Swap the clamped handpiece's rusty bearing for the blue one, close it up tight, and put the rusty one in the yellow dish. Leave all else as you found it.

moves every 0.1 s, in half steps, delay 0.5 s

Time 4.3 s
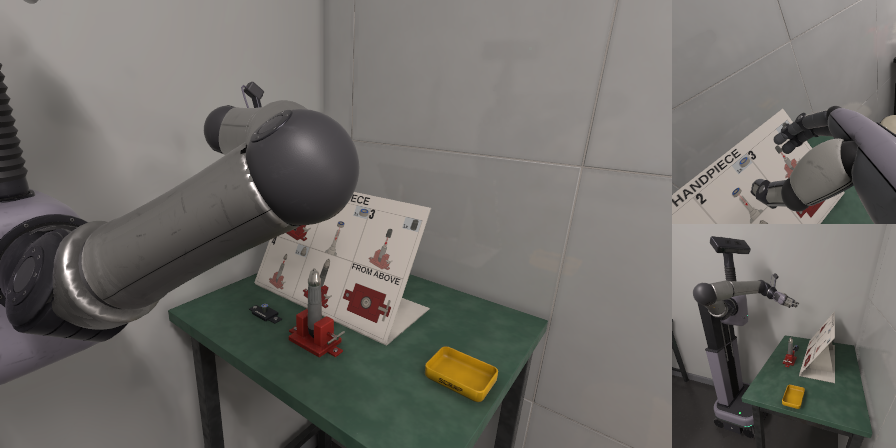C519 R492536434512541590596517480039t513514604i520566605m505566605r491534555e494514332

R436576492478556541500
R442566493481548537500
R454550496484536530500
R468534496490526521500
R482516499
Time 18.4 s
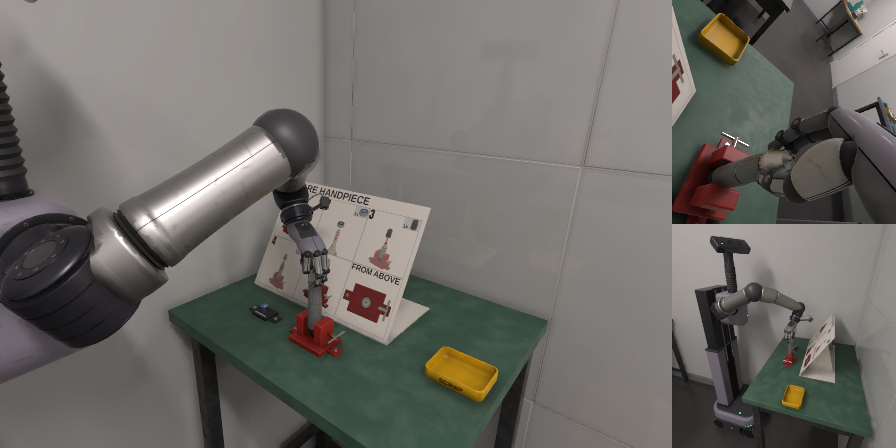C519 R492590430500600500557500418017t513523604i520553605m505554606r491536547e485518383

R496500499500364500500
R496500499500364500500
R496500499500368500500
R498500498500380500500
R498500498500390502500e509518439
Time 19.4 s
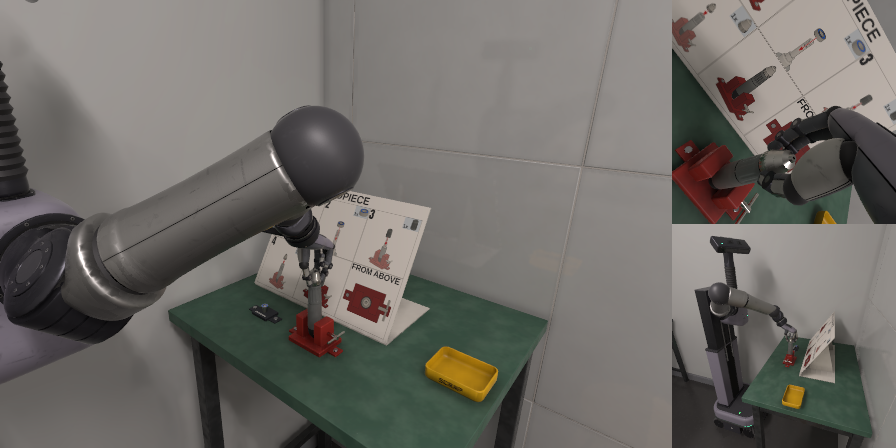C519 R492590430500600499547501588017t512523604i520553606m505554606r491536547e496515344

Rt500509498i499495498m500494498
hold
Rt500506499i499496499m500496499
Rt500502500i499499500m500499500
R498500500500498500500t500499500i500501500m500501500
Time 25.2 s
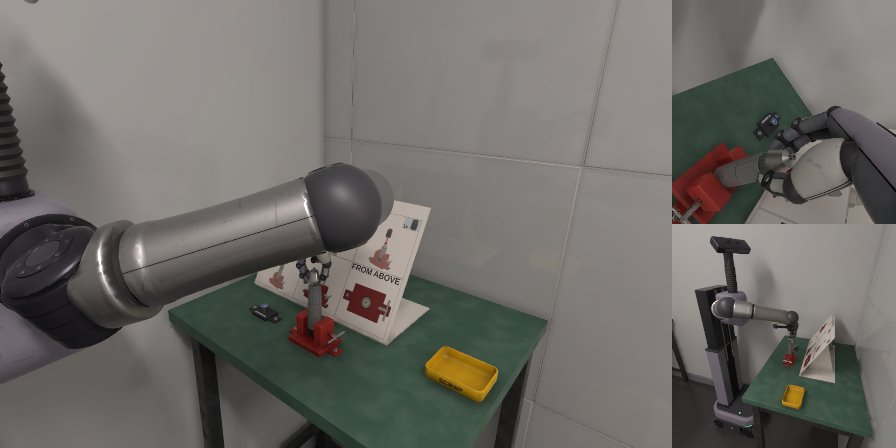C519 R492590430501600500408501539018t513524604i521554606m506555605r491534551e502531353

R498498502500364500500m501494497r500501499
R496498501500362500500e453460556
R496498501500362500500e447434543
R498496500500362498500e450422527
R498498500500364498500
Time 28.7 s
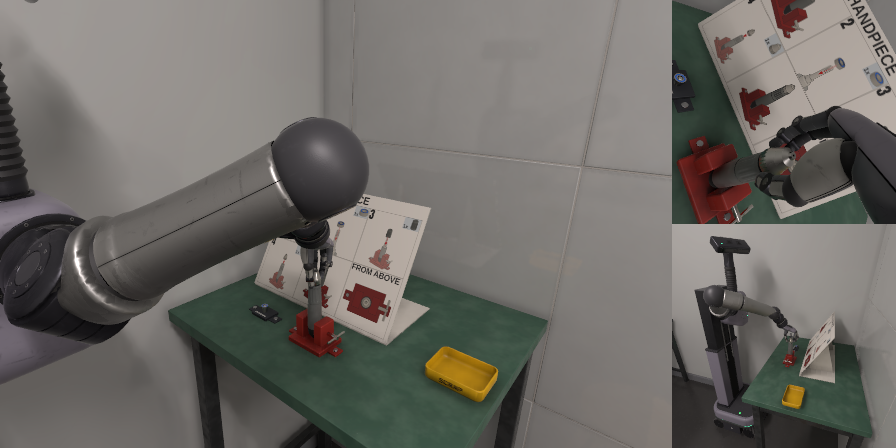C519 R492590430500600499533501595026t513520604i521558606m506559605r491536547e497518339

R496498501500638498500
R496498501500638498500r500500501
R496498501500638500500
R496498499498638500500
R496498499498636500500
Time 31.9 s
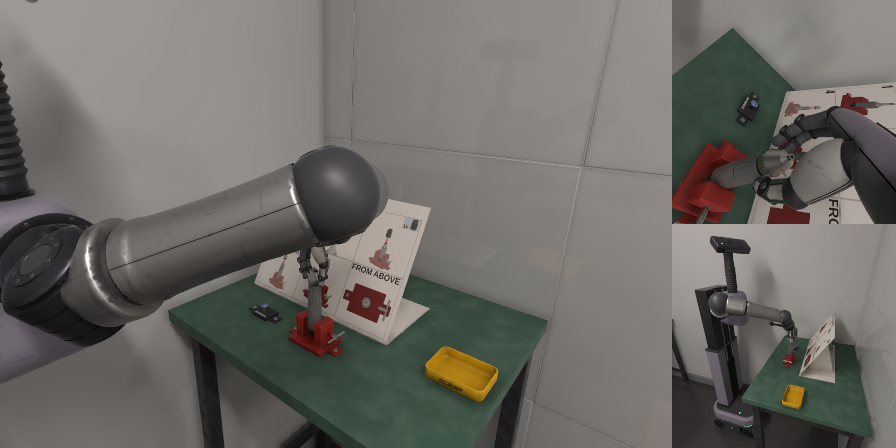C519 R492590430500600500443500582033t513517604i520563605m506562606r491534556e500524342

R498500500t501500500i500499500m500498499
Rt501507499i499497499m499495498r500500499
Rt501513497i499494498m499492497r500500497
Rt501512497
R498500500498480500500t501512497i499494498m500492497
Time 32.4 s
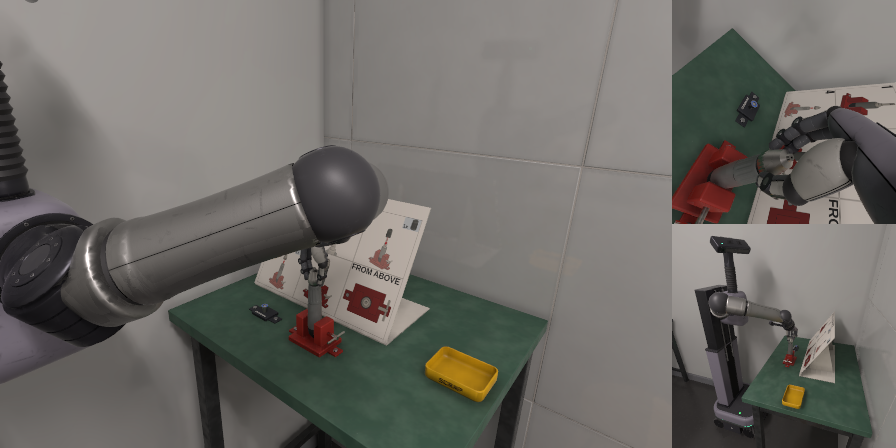C519 R492589430500600500442500582021t512521604i520555606m506555606r491534556e500524343

R498500500498438500500i499494498r500500498
R498498500498400500500r500500498
R498496500500380500500t500513496i499493498m500491497r500500498
R498496500502372502500t500514496i499492498m500490497r500500498
R498496500502370502500t499516495i499491498m500489496r500500498
R498496500500370502500r500501498
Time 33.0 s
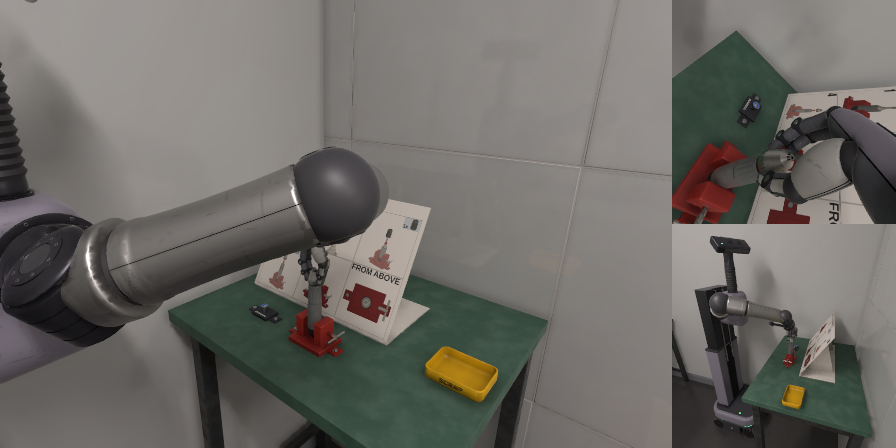C519 R492590430500600500437500578018t513523604i520554605m505554605r491534553e500525343

R498496500500370500500t499513496i498493498m499490496r500501498
R498496500500370500500t499515495i498492497
R498496500500370500500t500516495m499489496r500501499
R498496500500370498500r500501499
R496496501500370498500t499516495e457460547
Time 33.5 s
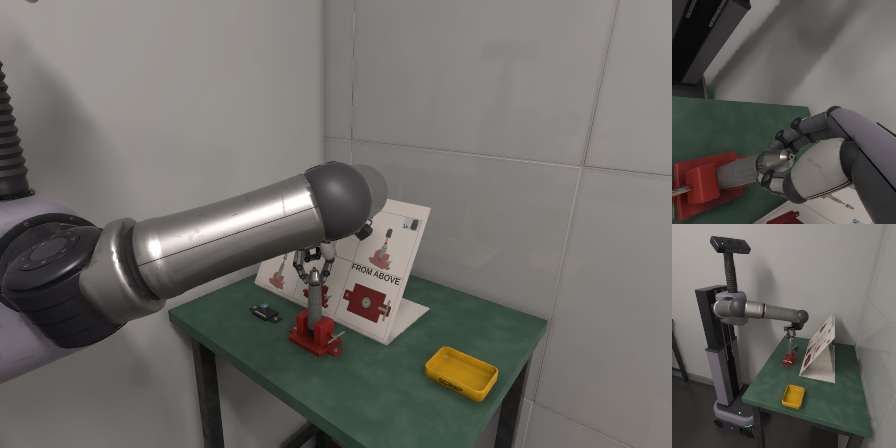C519 R492589430500600500400500497017t514524604i521553605m506554606r491534550e500531361

R496494501500370498500e448432537
R498494500498370498500e447420525
R498496500498370498500
R498496500500370500500e479442484
R498496500500370500500
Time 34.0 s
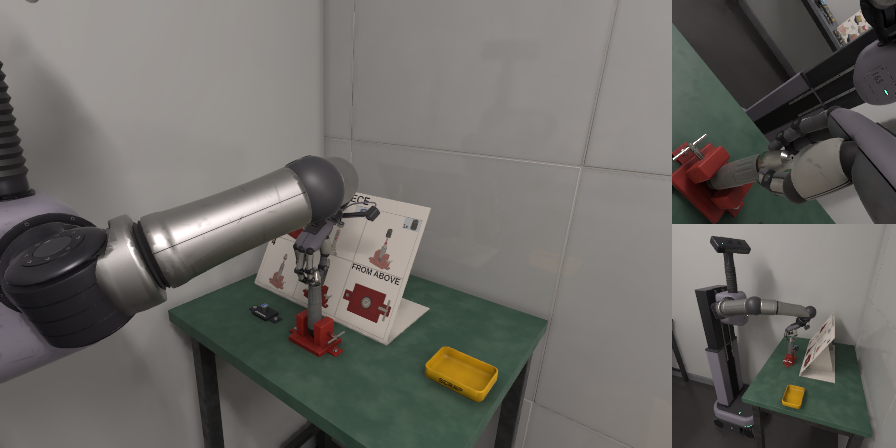C519 R492589430499600501447500415017t513524604i520553605m505554606r491536547e493533380

R498496500500370500500
R498496500500370500500
R498496500500372500500
R498496500502372500500
R496496499502372500500
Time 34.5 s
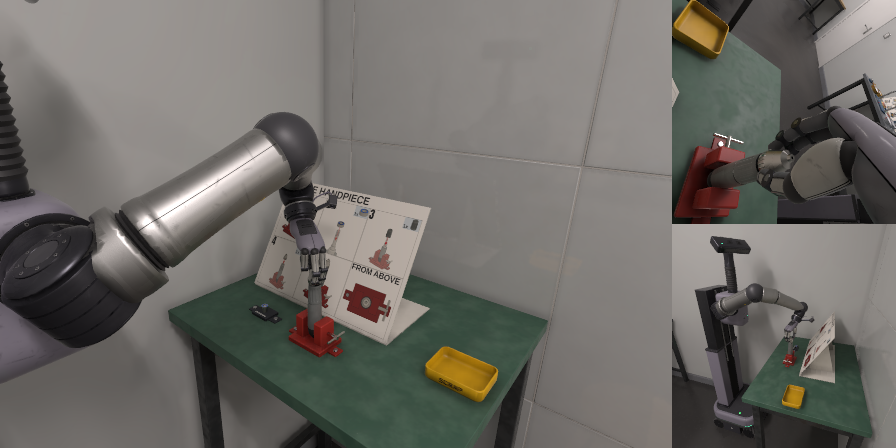C519 R492589430500600500542500409017t513524604i520553605m505554606r491536547e484519384

R496496499500390500500
R496496499500430500500
R496498499
hold
Rt498511497i499496499m501492497r500501499
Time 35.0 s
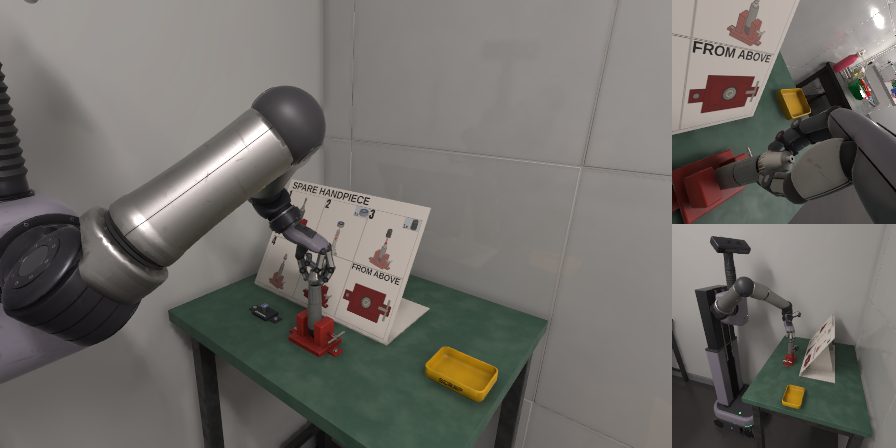C519 R492589430500600500599500485017t513523604i520553605m505553606r491536547e487511371

hold
R496490497
R496474497
R491462480500506500500
R482462444500516500500
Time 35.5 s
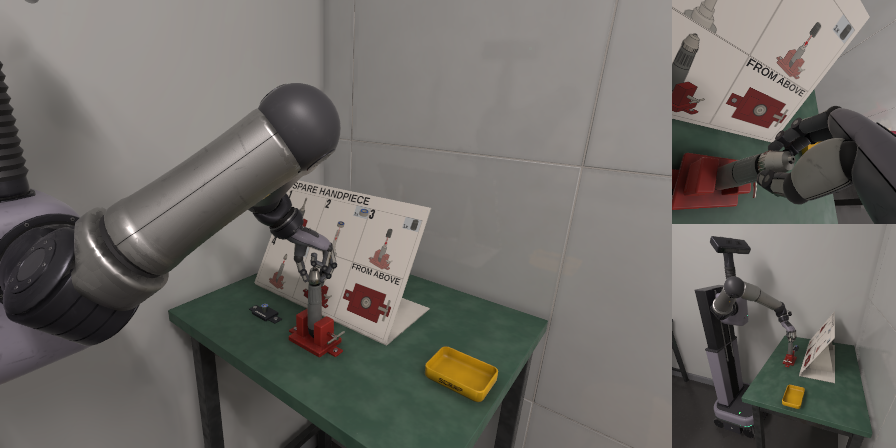C519 R492589430500600500597500526017t512523604i520553605m505553606r491536547e491511360

R472480411500524500500t501512497
R467506390500532500500t501513496m499491496
R468538399498534500500t502514496i499495499m499490496
R477576425498534500500t502516495i499494498m499489495
R486606457498530500500t502517495e519536552
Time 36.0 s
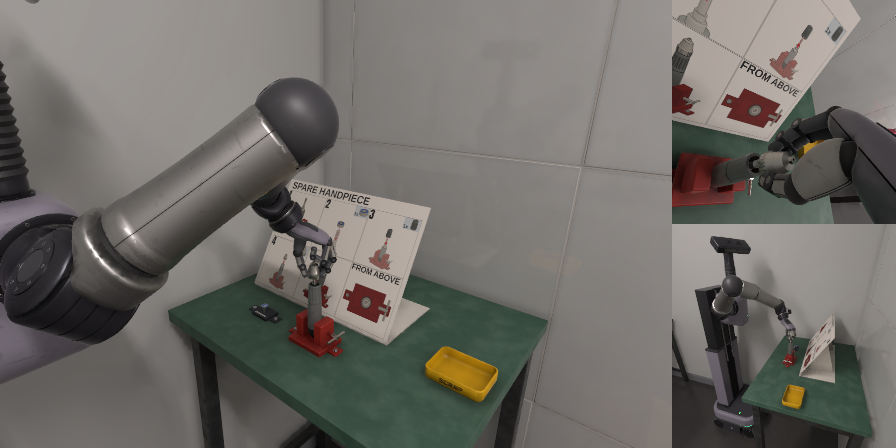C519 R491585428500600500597500524018t510523604i520553605m506554606r491537546e491509358

R493626480498526500500t501512497i500496499m499492497e522552577
R495626493500522500500e519562585
R496616497500518500500t501514496i499496499m499491496e514566580
R496598499500514500500t501515495i499495498m500490495
R498576500500510500500t502517495i499494498m500489495
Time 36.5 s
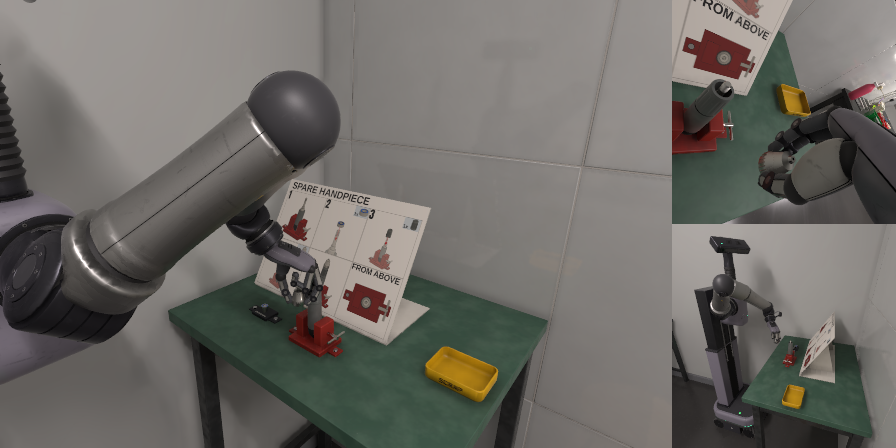C519 R486591408500600500600500501017t511523604i520552605m506554606r491537546e491508350

R498554500500508500500i499494498
R498536502t501514496i499495499m500491496
R496522499t501512497i499497499m500492497
R498510500
Ri499496499
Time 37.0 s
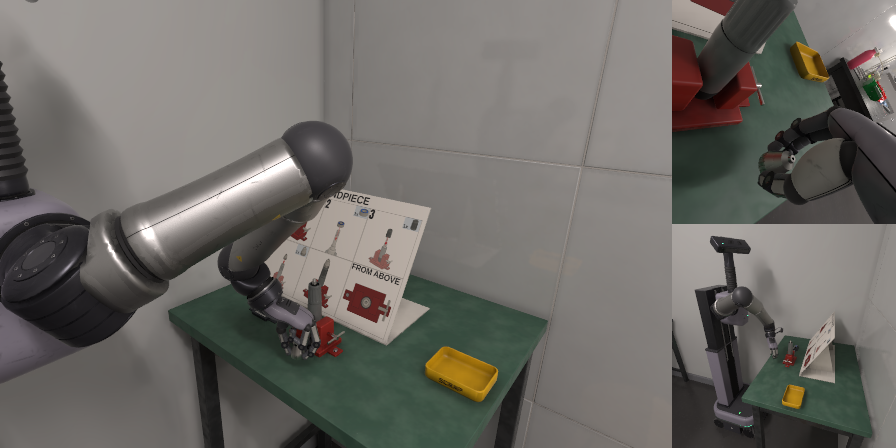C519 R485617407500600500599500486017t511523604i520552605m505554606r491537546e495521366

hold
hold
Rt500507498i499498499m499495498
R498500502500498498500t500501500i500500499m500499500
Rt500499500i500502500m500501500
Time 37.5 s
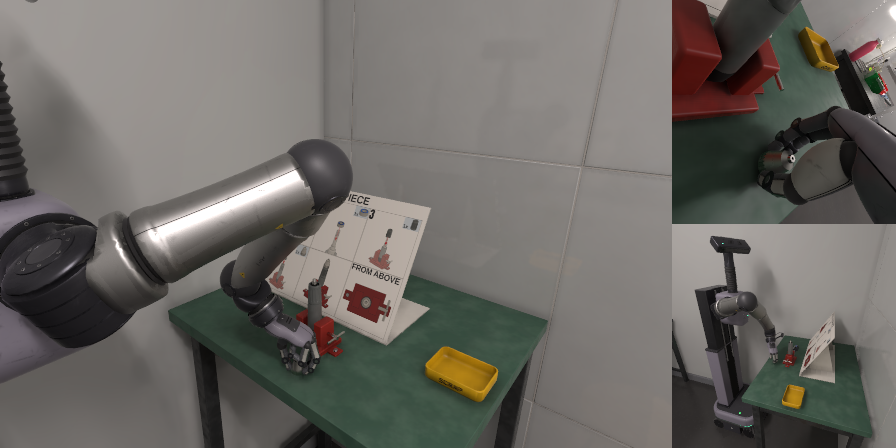C519 R485624407500600500599500483018t512523604i520553605m506554606r491537546e495526371

R498496500500500500500t500498500i500503500m501503500
R498482500t500497500i500504501m500504500
R498462500t500493500i500507500m500509499r500499502
R498432502t501495500i500507500r500499504
R498408502m500505500r500499504
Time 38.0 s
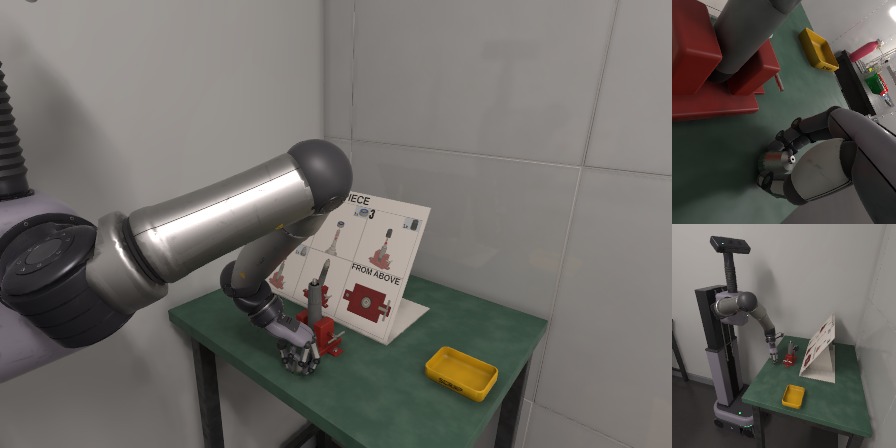C519 R485624407500600500599500484020t512521605i520554605m506554606r491537546e495526372

R498388502m500501500r500499504
R498380500r500499504e486442430
R499376506r500499504
R501380514r500499503
R509398542r500499502
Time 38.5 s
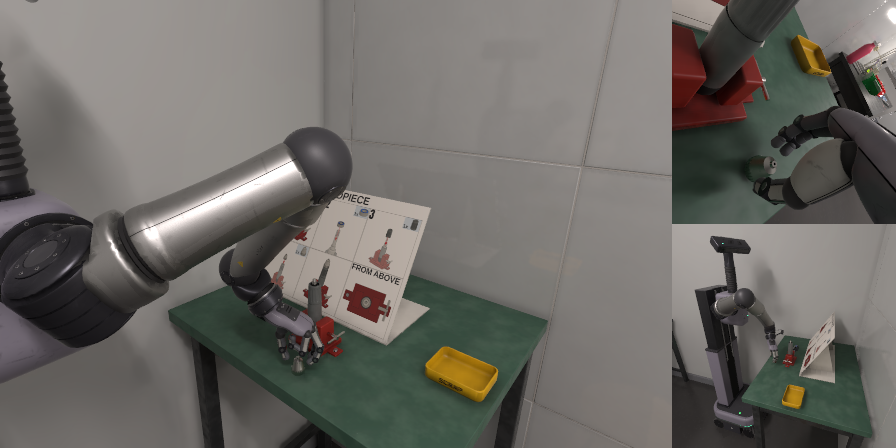C519 R486616407500600500599500483034t512516605i520561605m506563605r491536549e495522369

R517420572
R525452598r500500501
R527482609
R520520589
R513550559
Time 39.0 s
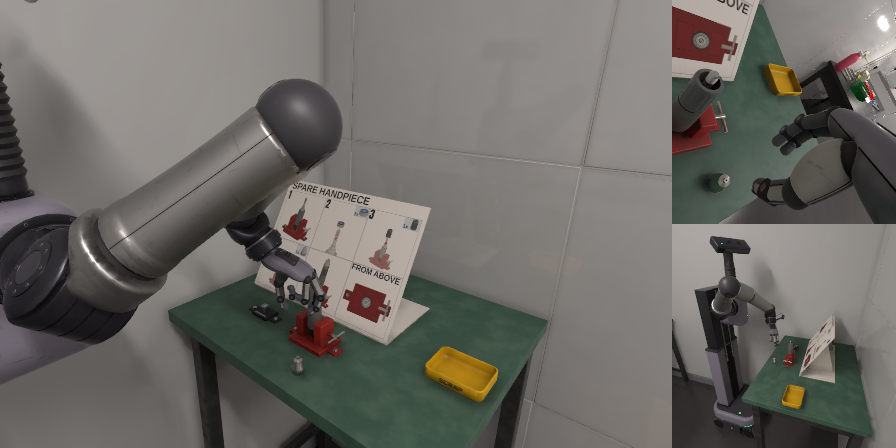C519 R486590408500600500599500483035t513515604i520563605m506564605r492534554e492510355

R507566530
R502564511
R500552502
R498538500
R496522499
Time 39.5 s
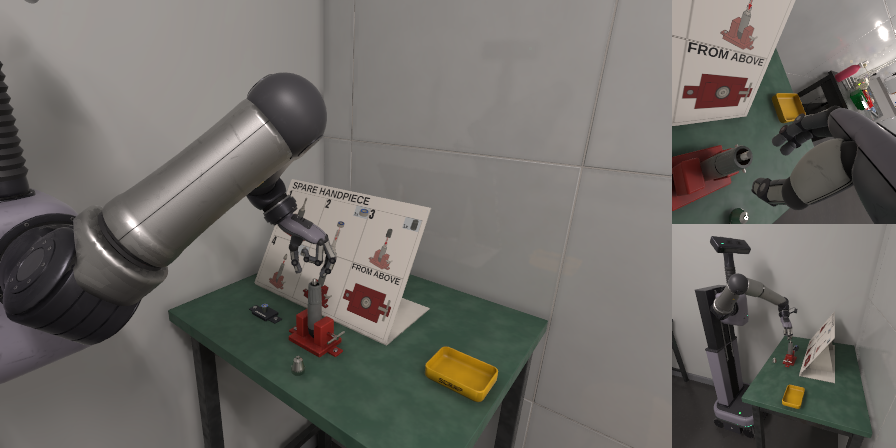C519 R491584428499600499599500483035t513515604i520563605m506564605r491534556e487508365

hold
hold
hold
Rt500504500i500496500m499495500
Rt500505500i500495500
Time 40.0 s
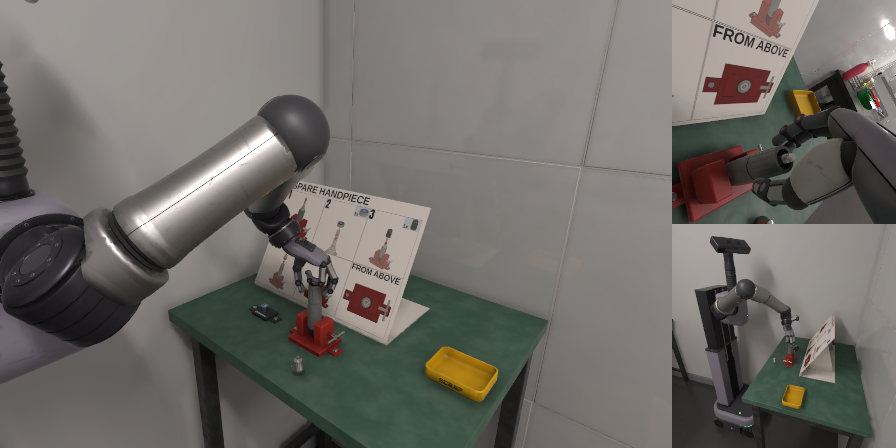C519 R492597430500600500599500483035t513515604i520563605m506564605r491534556e488514372

Rt500505500m500495500
Rt500504500i500495500m500495500
Rt500504500i500495500m500495500
Rt500504500i500495500m500494500
Rt500504500i500501500m500499500
Rt500503499i499498499m500498499
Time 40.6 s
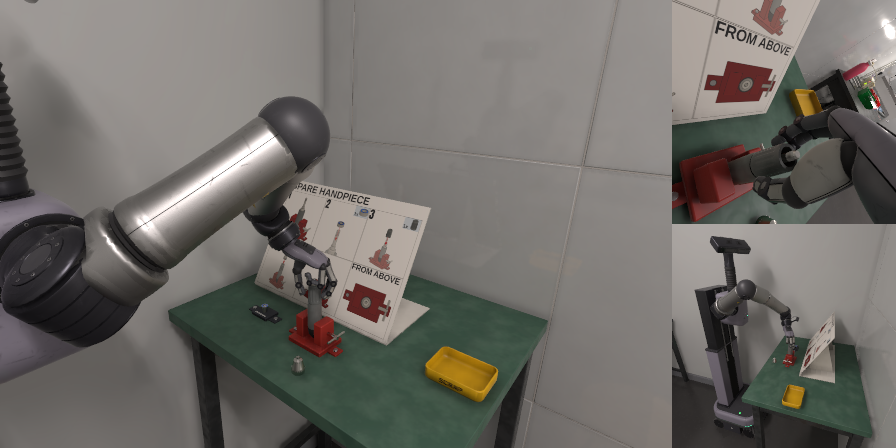C519 R492597430500600500599500483029t513518604i520560605m505560605r491534556e488514373

Rt500507498i499496499m500496498r500500498
Rt501510497i499493498m500493497
R498496500t501510497r500500497
R498482500t501511497i499493498
R498464500r500500498
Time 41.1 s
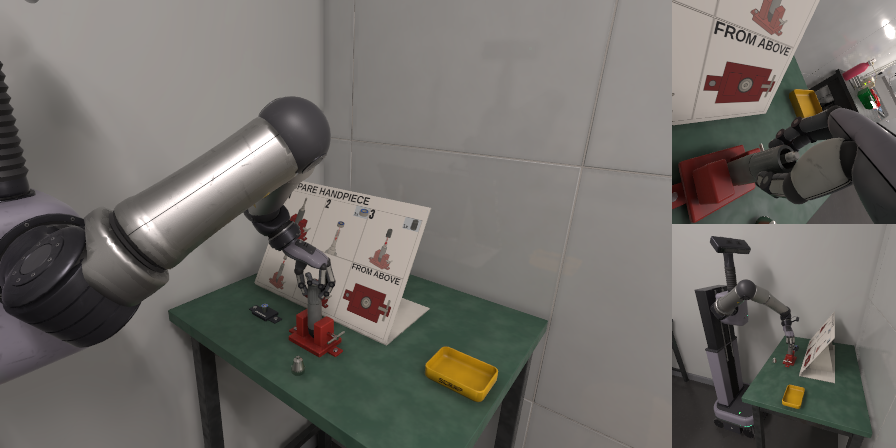C519 R492597430500600500599500483021t513522605i520556606m505555606r491534556e488514373

R498446500r500500498
R496434499r500500498
R494430499
R485430493500498500500t500511497r500500498
R458448474500492500500
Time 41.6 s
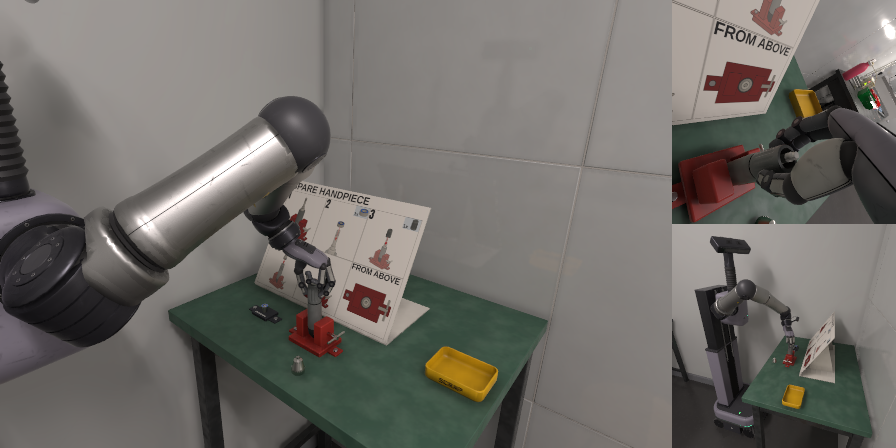C519 R492596430500600500599500483019t513523604i520555605m505555605r492534553e488514372

R427472454500484500500
R407508442500478500500i499494499r500501498e496484477
R409538445500478500500e499496496
R432574459498480500500e504514523
R460602476498482500500
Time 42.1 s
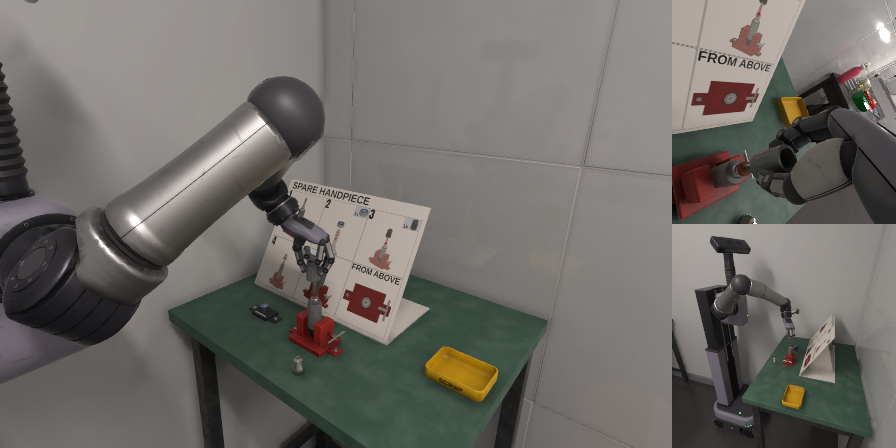C519 R491583430500600500599500483019t513523604i520555605m505555605r492534550e487508367

R481620490498484500500r500501499
R492624497500484502500
R496614497500486502500
R496600497500490500500
R498578500502492500500
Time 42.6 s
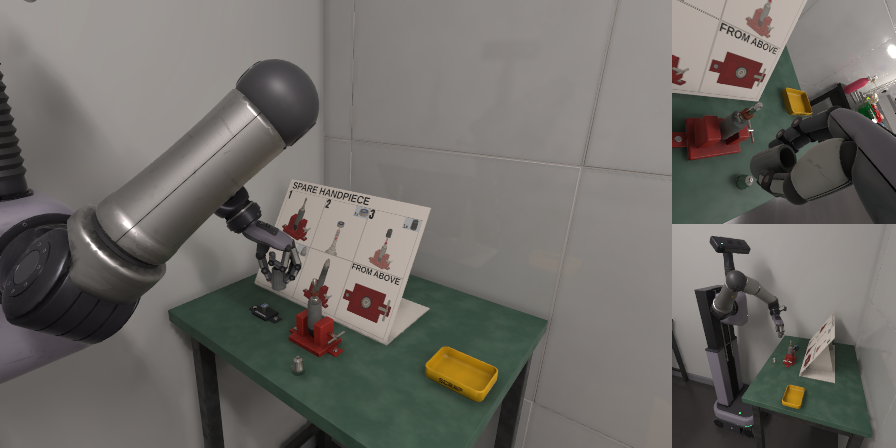C519 R475586419500600500600500498019t513523604i520555605m505555605r492535548e486505364

R498558502
R498540500
R498526500
R498514500
hold
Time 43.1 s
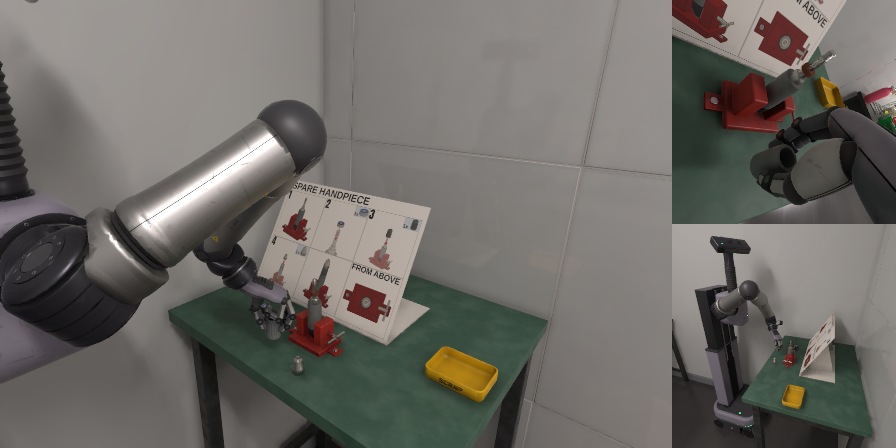C519 R473611418500600499600500509019t513523604i520555605m505555605r491536547e487516377

hold
hold
Rt500505499i500497499m500497499
R498500500500498500500t499500500i500499500m500499500
Rt500499500i500502500m500502500
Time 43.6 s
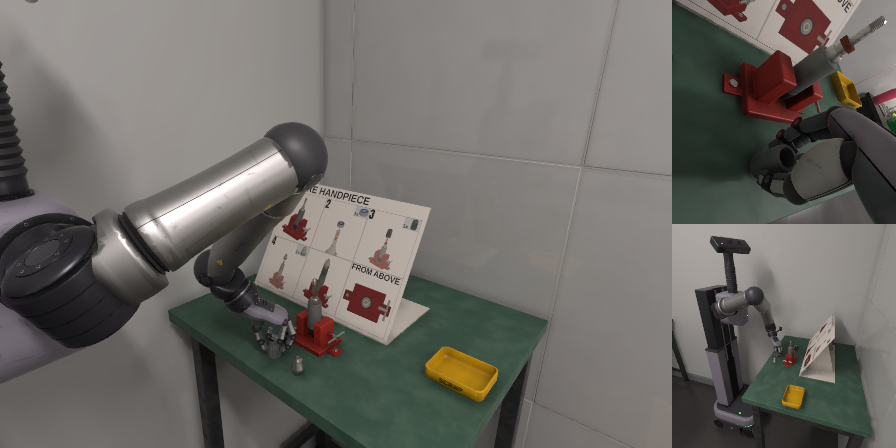C519 R472621418500600500599500511019t513523604i520555605m505555605r491536547e488523382

R498496500t500498500i500503500m500503500
R498480500t500497500i500504500m500504500
R498456500t500494500i500507500m500507500r500499502
R498424500t500495500r500499504e500454457
R498396500i499503500r500499504e499442441
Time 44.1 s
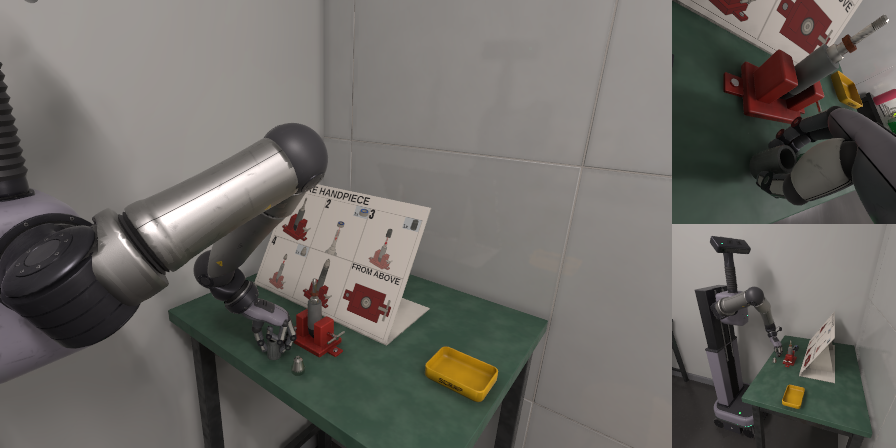C519 R472621418500600500599500511021t512522604i520555606m505555605r491536547e488523382

R500378500m500501500r500499505e495434428
R502370502498502500500r500499505e492436423
R518374513
R538386527
R569420545r500500501
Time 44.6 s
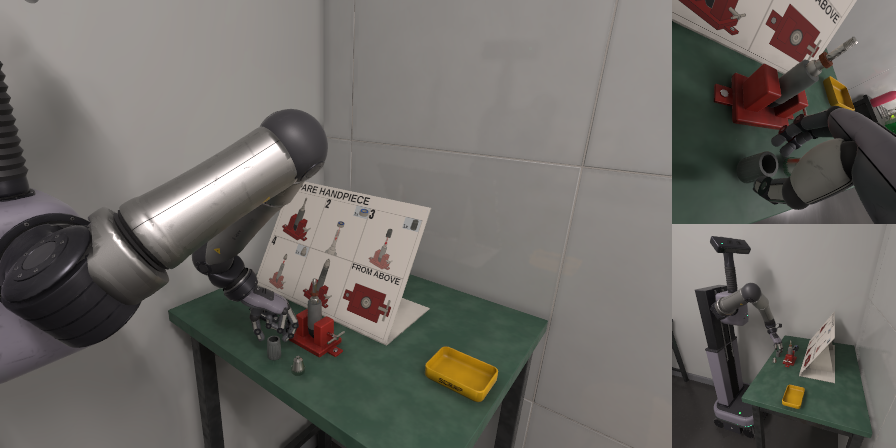C519 R472612418500600500599500511034t512516604i520563606m505563605r492535549e488518378

R589458557
R586504554
R567540543
R538562525
R514568511
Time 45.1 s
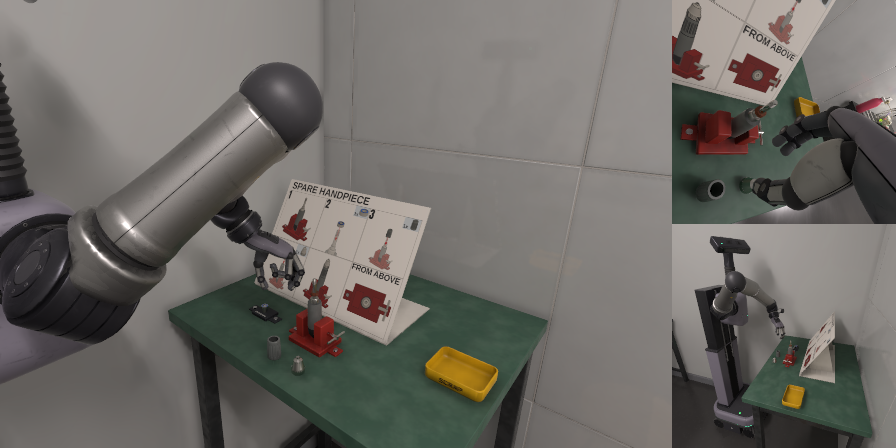C519 R477586421500600500599500511035t512515604i520563606m505563605r492534555e486506362

R502558502
R498544500
R498524500
hold
hold
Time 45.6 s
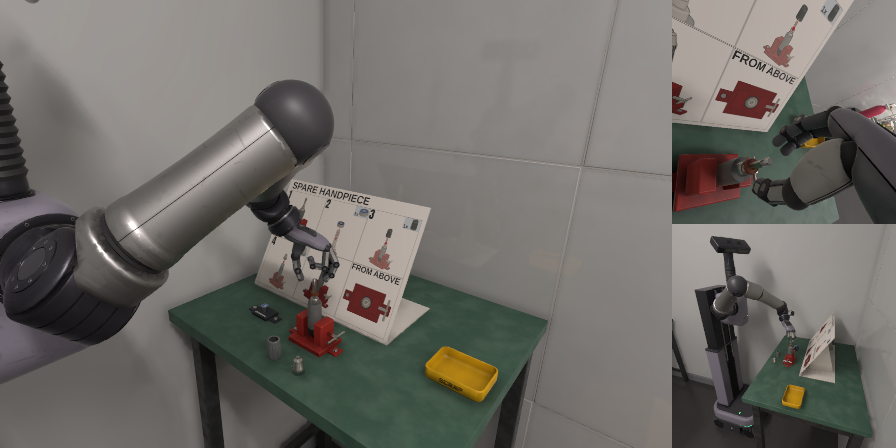C519 R492590430499600499599501511035t512515604i520563606m505563605r492534555e489510363

hold
Rt500504500i500495500m500496500
Rt500505500i500494500m500495500
Ri500494500m500495500
Rt500504500i500494500m500495500
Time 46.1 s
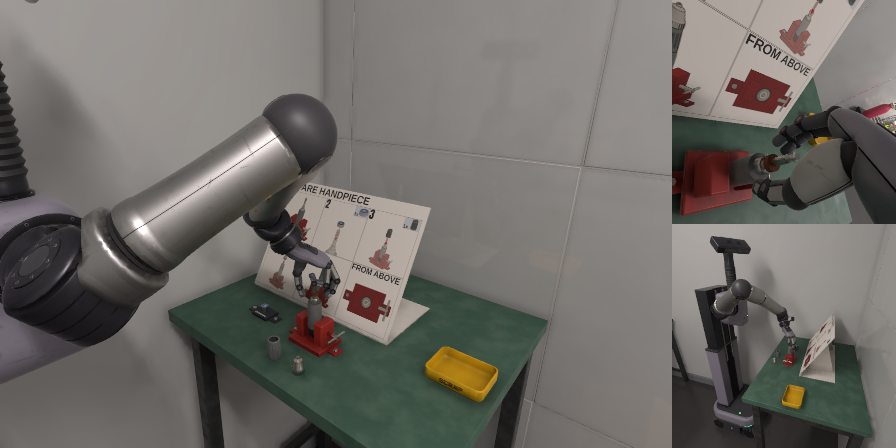C519 R492597430500600500599500511035t512515604i520563606m505563605r492534555e490513367

Rt500504500i500494500m500495500
Rt500504500i500494500m500495500
Rt500504500i500494500m500495500
Rt500504500i500494500m500495500
Rt500504500i500494500m500494500
Rt500505500i500498499m500494500
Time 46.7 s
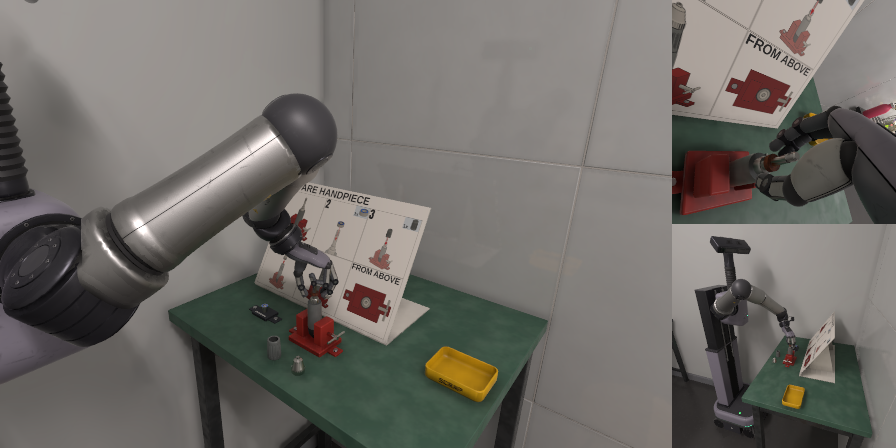C519 R492597430500600500599500511021t512521604i520554606m505556605r492534555e490513367

Rt500499500m500494500
R496500499t501505498i499495498m500498498
Rt501509497i499492498m499497497r500500498
R496500501t501511497m499497497
R496496501t500508498i499494498r500500497
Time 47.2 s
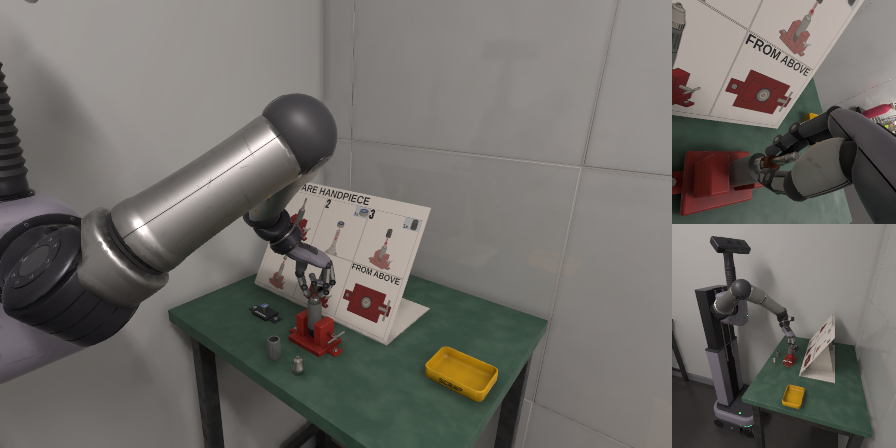C519 R492597430500600500599500511011t512525605i520548606m506549606r492534555e490513367

R496482501
R498466500r500500498
R498452500t502506498i498494498r500500498
R500444498502502498500
R514444492507512497500t503507498r500500498
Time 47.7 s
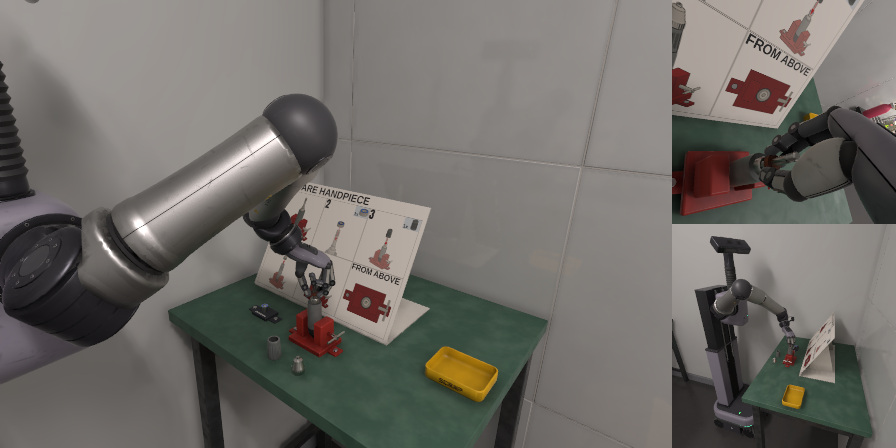C519 R492597430500600500599500511008t512527604i521547606m505548605r492534554e490513367

R531450485511528494500r500501498
R553468477516546489500t502508498
R569484470523560486500r500501498
R577498467525566484500e512512488
R579500466528568483500r500501499
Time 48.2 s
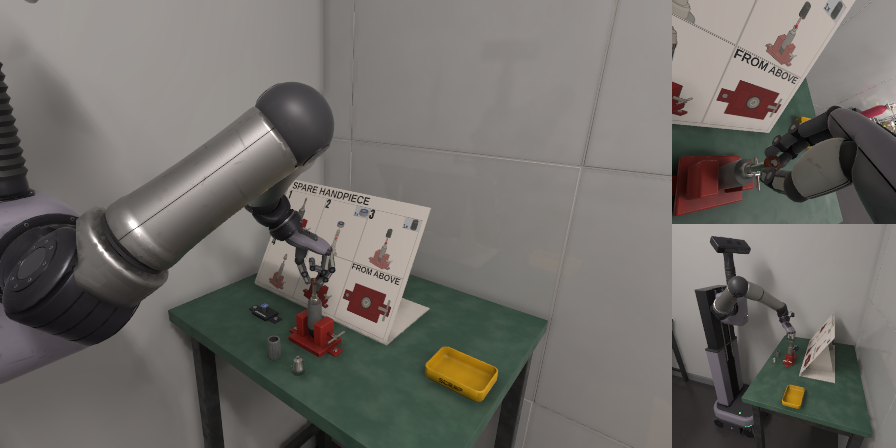C519 R492589430500600501600500510008t512526604i520547606m505548605r492534551e489510364

R580502464528570483500t501509498i499493498r500501499
R579502466528570483500
R581504466528570483500t502510497
R586510465525570484500i498493497
R595522460525566484500
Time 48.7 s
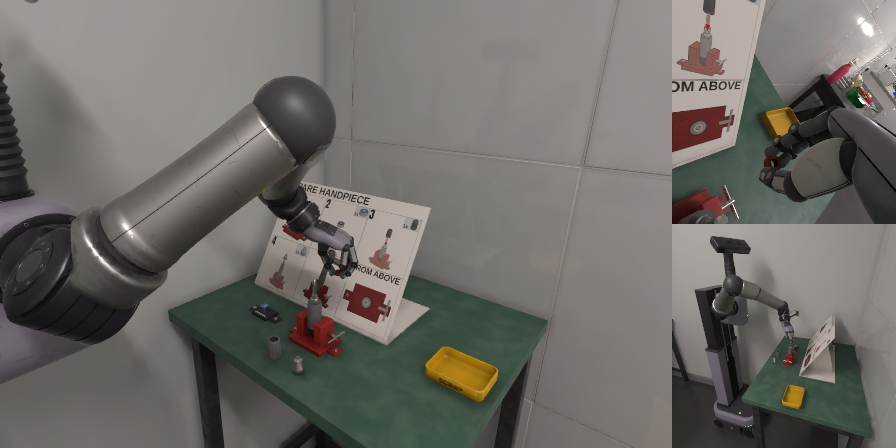C519 R508584424513598515594493466008t512527604i520547606m505547605r492535548e491510359

R606536456523562484500
R610554455519548487500
R610568455512532492500
R603578458507516495500
R596582463
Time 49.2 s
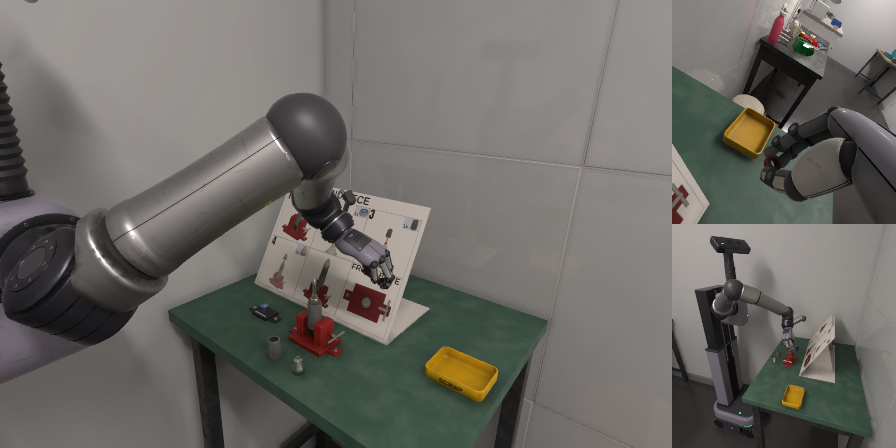C519 R528586416535591522562495422007t512527604i521546606m505548605r492536547e494514359

R581576468
R566562473
R546544480
R531530487
R516516493
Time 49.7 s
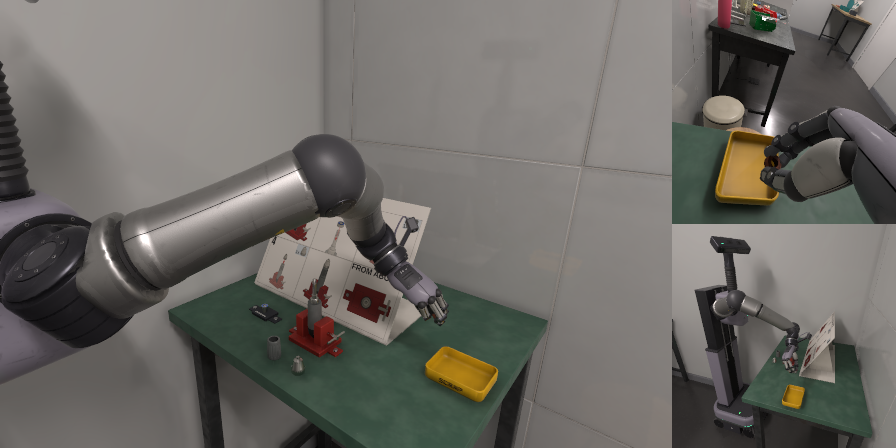C519 R550599408545587520541500409007t512527604i521546606m505548605r492536547e498523360

hold
hold
hold
hold
hold
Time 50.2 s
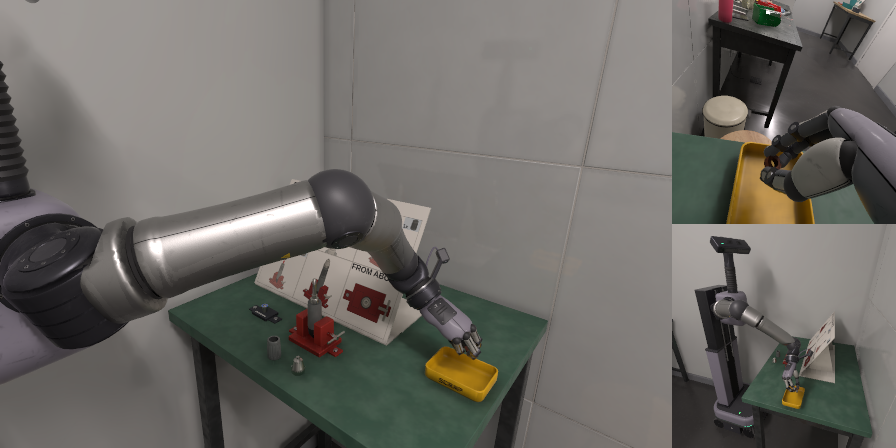C519 R563611403545587520541500409007t512527604i521546606m505548605r492536547e501533361

R497512504497500506500
R497528508494498513500t503509498i497492497
R496544509490498519500
R494548509492498519500
R495540505496498513500
R496528501497500508500
R498514500
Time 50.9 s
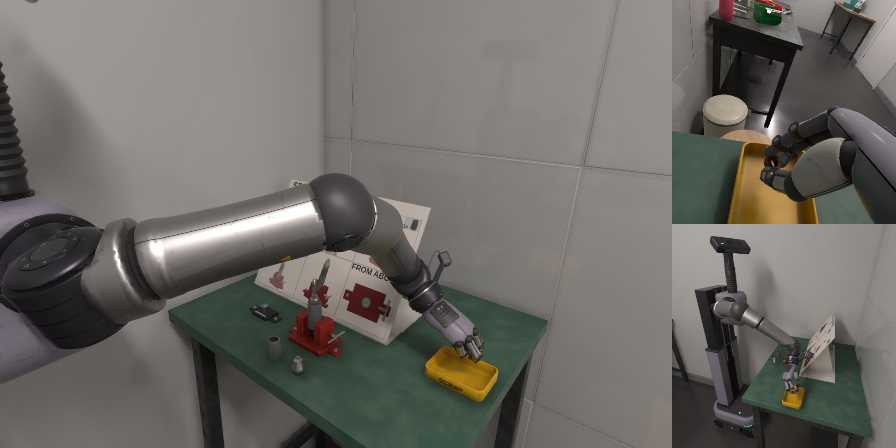C519 R563613403544588520541500409007t512527604i521546606m505548605r492536547e501534362

hold
hold
Rt501510497i499493498
R496498499
Rt500508498i499495498m500498499
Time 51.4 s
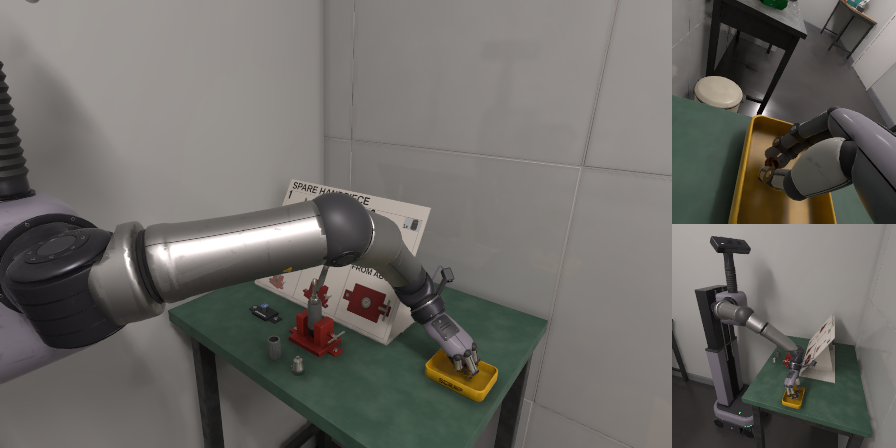C519 R563622404534593516542500409008t513527604i519546606m505548605r492536547e501541366

Rt500502500i499498499m500499500
R498498500500498500500t500499500i499501500m500501500
Rt501498500i500502500m500502500
R498498500500500500500t501497500i500503500m500504500
Rt501496500i500504500m500505500
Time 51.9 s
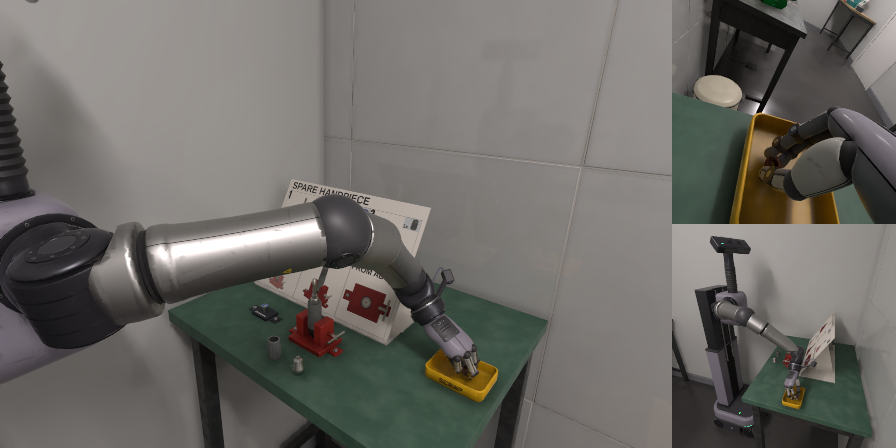C519 R563622404534593516542500409007t513527604i520546606m505548605r492536547e501542367

Rt500493499i500512499m500510500r500499504
Rt499496500i500510500m500508501
R498494502t499498500r500499504
R498478500r500499504
R496458501m501501500r500499504
